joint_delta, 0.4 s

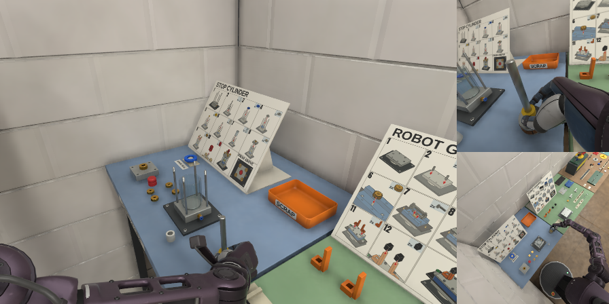R joints 25 61 -40 64 139 -49 -29, 487 -329 888, -3 78 -62, 100 4 0, 9, tips 13 24 104, 14 55 105, 6 37 58, -8 34 52, -17 33 47. Torso joints 723. Base. Camera 279 -690 1328, 47 77 -44, 85 -52 -1

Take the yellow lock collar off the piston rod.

R557585387689286668692491t502520493i502481493m500500496r500500497l500500497 B500500500
